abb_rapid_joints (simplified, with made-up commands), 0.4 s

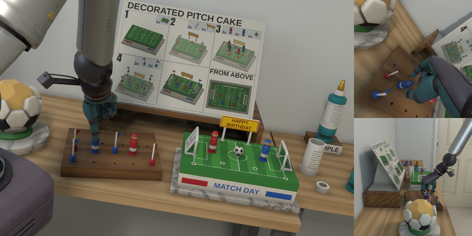R joints 21 39 26 120 9 -12 -46, 518 51 86, 7 -12 -99, 88 48 0, 18, tips 15 24 125, 15 70 125, 6 44 74, -9 40 66, -21 39 59. Torso joints 716. Camera -269 -376 540, 88 25 -40, 34 -93 15
MoveAbsJ [20.7,39.4,25.7,119.6,9.3,-11.9,-46.3], v10, fine, tool0;
g_MoveTo 17.6;
Set_thumb [15.0,24.3,124.6];
Set_index [15.1,70.3,125.3];
Set_middle [6.4,43.6,74.1];
Set_ring [-9.5,40.2,65.7];
Set_little [-20.8,38.9,59.4];
Set_torso [715.9];

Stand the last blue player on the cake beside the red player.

MoveAbsJ [21.2,42.6,26.2,119.5,10.3,-15.0,-48.7], v50, fine, tool0;
g_MoveTo 7.8;
Set_thumb [15.1,31.5,124.6];
Set_index [15.2,62.8,125.4];
Set_middle [6.3,43.8,73.8];
Set_ring [-9.6,40.1,65.2];
Set_little [-21.4,38.9,58.9];
